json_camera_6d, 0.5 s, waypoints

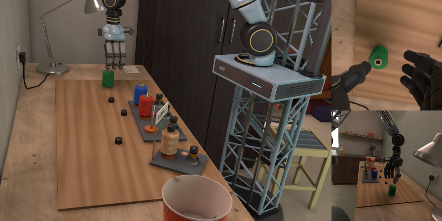R -249 -225 1612, -10 91 41, 42 41 -81, 64, tips 0 -45 176, 30 42 178, 0 42 178, -30 42 178. Camera 623, 11 -91 -41
{"arm": {"position": [-0.249, -0.225, 1.612], "rotation": [0.904, -0.087, 0.420, 0.416, 0.412, -0.811], "gripper": 0.064, "thumb": [0.000, -0.045, 0.176], "index": [0.030, 0.042, 0.178], "middle": [0.000, 0.042, 0.178], "ring": [-0.030, 0.042, 0.178]}}

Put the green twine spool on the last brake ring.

{"arm": {"position": [-0.265, -0.220, 1.635], "rotation": [0.902, -0.087, 0.422, 0.417, 0.420, -0.806], "gripper": 0.065, "thumb": [0.000, -0.045, 0.176], "index": [0.030, 0.043, 0.178], "middle": [0.000, 0.043, 0.178], "ring": [-0.030, 0.043, 0.178]}}
